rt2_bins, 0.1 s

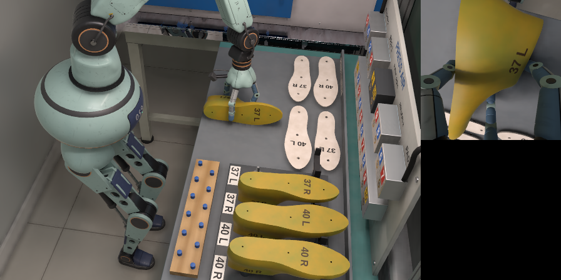R 389 91 39, 3 -14 -99, 27 96 -12, 96, tips 0 -70 147, 60 35 147, -24 14 148. Base. Camera 484 -1076 1137, -11 67 -74, 99 17 0

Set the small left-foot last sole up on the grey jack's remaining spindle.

0 128 128 128 128 128 128 165 128 137 127 117 122 127 137 123 122 128 128 128
